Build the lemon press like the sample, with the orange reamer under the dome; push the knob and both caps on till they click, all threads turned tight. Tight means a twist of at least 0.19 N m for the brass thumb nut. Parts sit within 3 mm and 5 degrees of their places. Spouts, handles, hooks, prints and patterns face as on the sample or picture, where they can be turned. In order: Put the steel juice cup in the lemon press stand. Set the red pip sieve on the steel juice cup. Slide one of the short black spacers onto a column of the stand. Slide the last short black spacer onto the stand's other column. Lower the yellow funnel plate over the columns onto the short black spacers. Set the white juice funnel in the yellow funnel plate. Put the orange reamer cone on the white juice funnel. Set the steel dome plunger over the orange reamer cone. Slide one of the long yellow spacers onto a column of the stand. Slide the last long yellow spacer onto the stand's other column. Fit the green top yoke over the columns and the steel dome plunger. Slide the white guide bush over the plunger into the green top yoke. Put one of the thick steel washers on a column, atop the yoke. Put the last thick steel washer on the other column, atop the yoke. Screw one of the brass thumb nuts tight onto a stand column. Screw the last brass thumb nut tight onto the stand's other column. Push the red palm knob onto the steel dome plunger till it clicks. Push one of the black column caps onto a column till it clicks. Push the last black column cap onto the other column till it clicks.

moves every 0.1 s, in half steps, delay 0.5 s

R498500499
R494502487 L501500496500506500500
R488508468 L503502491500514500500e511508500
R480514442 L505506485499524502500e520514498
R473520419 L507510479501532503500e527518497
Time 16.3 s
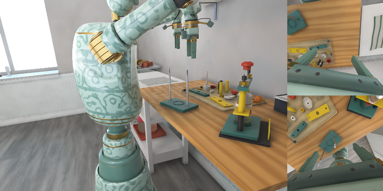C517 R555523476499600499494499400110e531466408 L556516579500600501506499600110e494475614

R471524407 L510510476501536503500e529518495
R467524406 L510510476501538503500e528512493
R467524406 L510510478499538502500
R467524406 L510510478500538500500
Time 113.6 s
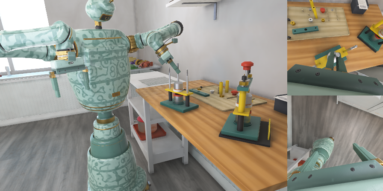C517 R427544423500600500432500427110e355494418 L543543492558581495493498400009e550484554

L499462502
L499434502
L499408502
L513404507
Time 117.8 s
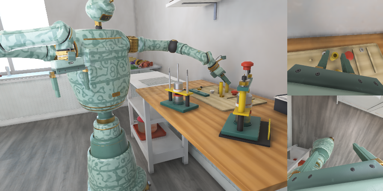C517 R427544423500600500432500427110e355494418 L630576539565576497495500400037e551512595

L500498500500500500492
hold
L499500502500500500492
hold
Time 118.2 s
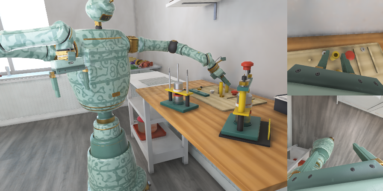C517 R427544423500600500432500427110e355494418 L630576539565576497495500400028e551513595

L500500500500500500492
hold
hold
L500476500
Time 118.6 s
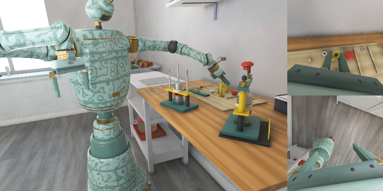C517 R427544423500600500432500427110e355494418 L630576539565576497495500400020e551513595

L500448500
L498418499
L496402501
L484398497500498500500
L468404493e498464512
L443420482500496500500
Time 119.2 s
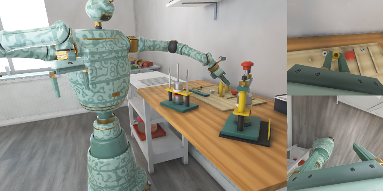C517 R427544423500600500432500427110e355494418 L630573539565576497495501400019e551511596

L421440477500494500500
L408458472502492501500
L402468470502492501500
L401474469499492502500
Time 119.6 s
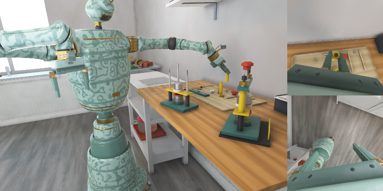C517 R427544423500600500432500427110e355494418 L628553539565576497496500400019e551504600

L399474469499492502500
L399474469501492503500
L401474469502492501500
L401474469502492501500
